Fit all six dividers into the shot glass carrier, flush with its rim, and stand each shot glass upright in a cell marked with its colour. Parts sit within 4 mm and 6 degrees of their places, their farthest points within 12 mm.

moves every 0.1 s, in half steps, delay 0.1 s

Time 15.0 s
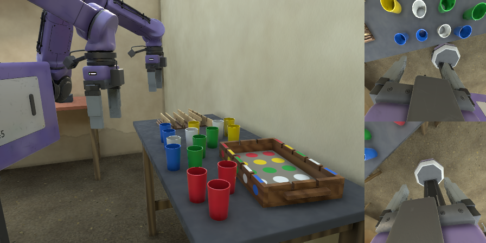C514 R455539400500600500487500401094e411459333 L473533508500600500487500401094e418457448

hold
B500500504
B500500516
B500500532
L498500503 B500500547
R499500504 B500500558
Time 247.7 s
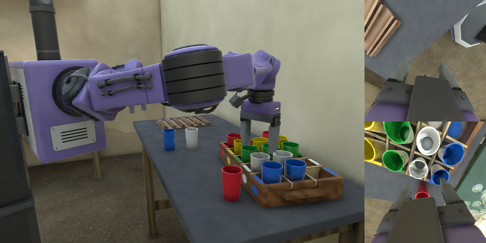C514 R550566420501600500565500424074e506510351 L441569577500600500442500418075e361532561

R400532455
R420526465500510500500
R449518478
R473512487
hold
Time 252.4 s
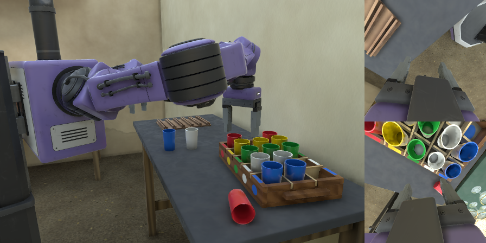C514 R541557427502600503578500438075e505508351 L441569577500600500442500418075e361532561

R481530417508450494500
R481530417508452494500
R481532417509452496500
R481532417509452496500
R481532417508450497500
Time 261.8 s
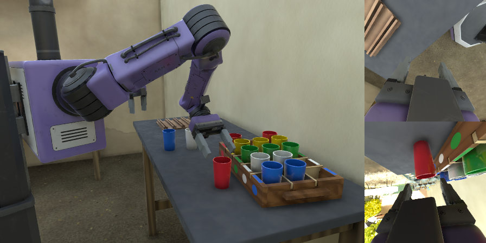C514 R527571428533562429591500542075e514489400 L441569577500600500442500418075e361532561

R499504498542528516500
R500502500542526514500
R498502501544526512500e499536407
R500502503545526511500
R501502502546526509500
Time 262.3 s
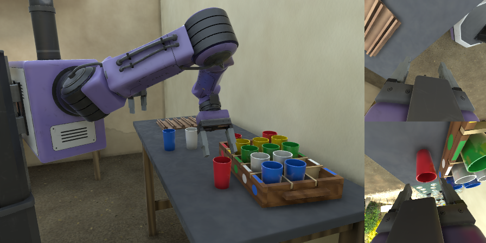C514 R527572428513583446597500524075e515493382 L441569577500600500442500418075e361532561

R501500502545526507500
R502500503545526507500
R501498504545528504500
R504498505547528503500
R504498505546526501500
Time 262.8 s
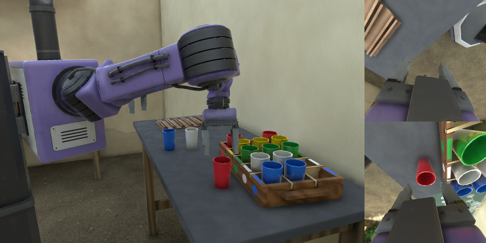C514 R527572429502596473600500506075e512502364 L441569577500600500442500418075e361532561

R505498504542524499500
R505498504536520498500
R502498503526516498500
hold
hold
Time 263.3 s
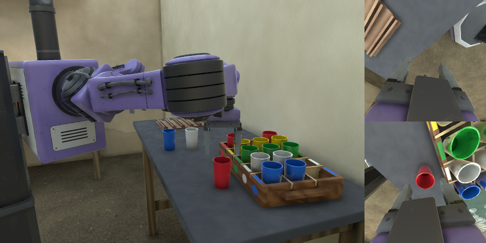C514 R528572429500600498600500491075e506513350 L441569576500600500442500418075e361532561

hold
hold
R500500500500508500490
R500502500500518500500
R500504500500530500500
R500504500500540500500
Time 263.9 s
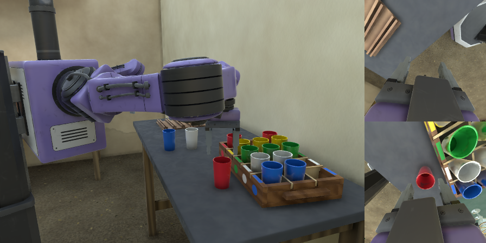C514 R528572429500600500599500487065e505514349 L441569577500600500442500418075e361532561

R502506499500546500500
R502506499500550500500
R500508500500552500500
R500508500500550500500
R500516500500548500500
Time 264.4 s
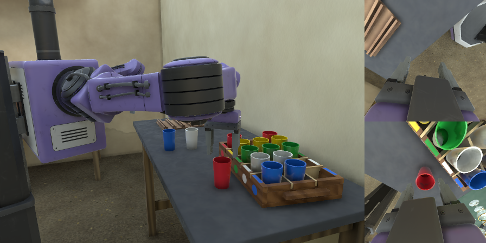C514 R528573429500600500591500458065e505514349 L441569577500600500442500418075e361532561

R500528500500544500500
R499546498500532500500
R499558498
R500548500
R500530500
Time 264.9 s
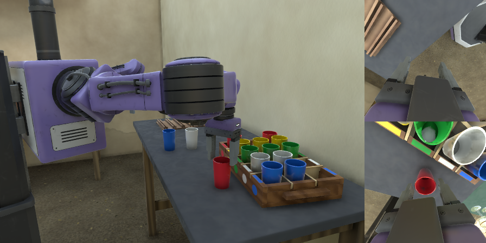C514 R528579429500600499576500435065e505514350 L441569577500600500442500418075e361532561

hold
hold
hold
hold
R500500500500500500483
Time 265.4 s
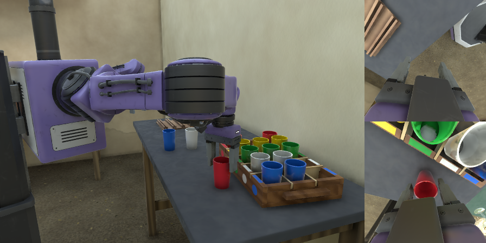C514 R528583429500600500576500435065e506514350 L441569577500600500442500418075e361532561

hold
hold
hold
R501486502
R504464505
R508430511
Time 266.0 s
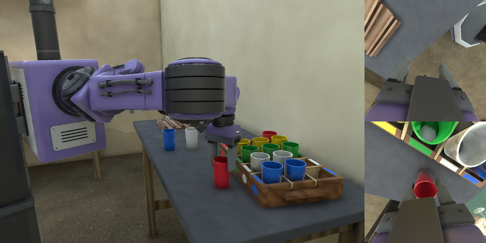C514 R528582429500600499576500435053e506514350 L441569577500600500442500418075e361532561

R513398521502498499500e505476511
R523378535
R533376552500496500500
R549392573500494500500
R563418595500494500500
